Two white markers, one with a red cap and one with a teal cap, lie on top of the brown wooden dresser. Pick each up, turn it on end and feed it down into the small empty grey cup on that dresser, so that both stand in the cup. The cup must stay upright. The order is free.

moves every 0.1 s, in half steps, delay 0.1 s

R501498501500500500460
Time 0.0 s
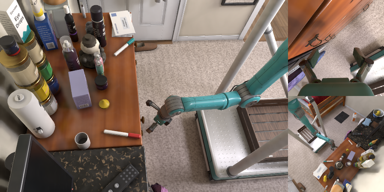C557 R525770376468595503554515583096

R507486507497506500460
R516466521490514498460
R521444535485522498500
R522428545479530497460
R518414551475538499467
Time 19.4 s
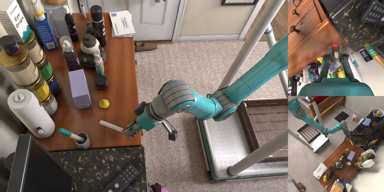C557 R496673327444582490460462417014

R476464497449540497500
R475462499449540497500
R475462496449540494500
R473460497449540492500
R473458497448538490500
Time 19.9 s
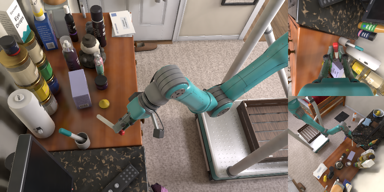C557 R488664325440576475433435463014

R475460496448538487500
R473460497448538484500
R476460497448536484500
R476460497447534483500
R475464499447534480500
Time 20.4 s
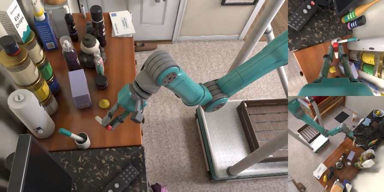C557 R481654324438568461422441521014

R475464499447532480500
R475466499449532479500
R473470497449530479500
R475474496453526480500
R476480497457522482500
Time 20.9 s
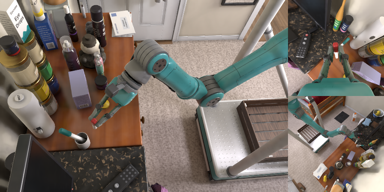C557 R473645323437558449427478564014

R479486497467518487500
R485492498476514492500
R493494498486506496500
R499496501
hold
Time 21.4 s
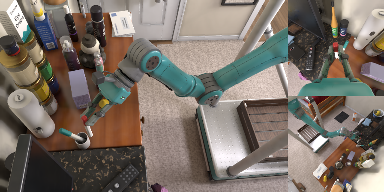C557 R468643322436552443434501575014

hold
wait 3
R486494496
R469490490
R464494487503502500500
R468504485506502500493
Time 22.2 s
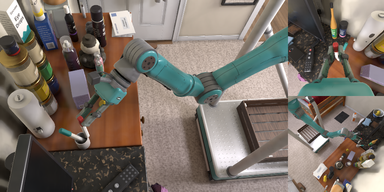C557 R464643321436552443434501575014

R481520488507500502500
R493534493507500502500
R502542496
R503542500
R504542502
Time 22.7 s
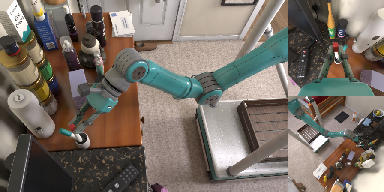C557 R459650318435554447435496576013

R503540503
R503530500
R501522501
R501512501
R501508501
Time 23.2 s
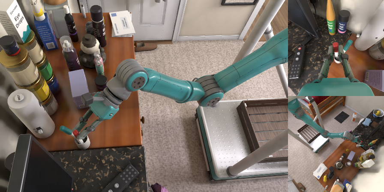C557 R460660318435554447435496576013

hold
hold
R503498500500500500525
hold
hold
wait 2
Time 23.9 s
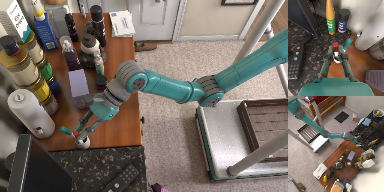C557 R459661318435554447435496576013

hold
R503496503
hold
R504496504
R515486511
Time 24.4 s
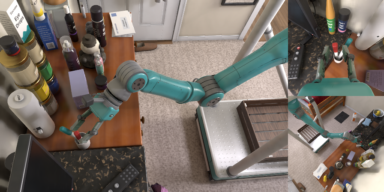C557 R460661318435554447435496576038

R528476523
R542466535
R550462544
R553464544
R550468541
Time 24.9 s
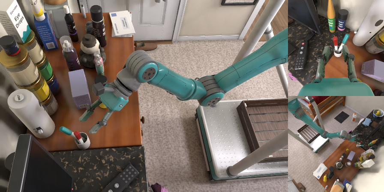C557 R468655325435554447435496576038

R541474533
R531480526
R518488514
hold
hold
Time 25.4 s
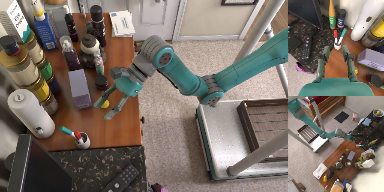C557 R477650333435554447435496576038

hold
hold
hold
hold
hold
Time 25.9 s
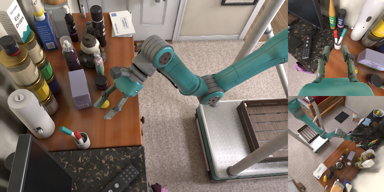C557 R477650333435554447435496576038

hold
hold
hold
hold
hold
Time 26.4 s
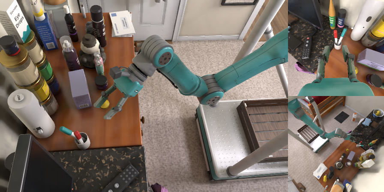C557 R477650333435554447435496576038

done
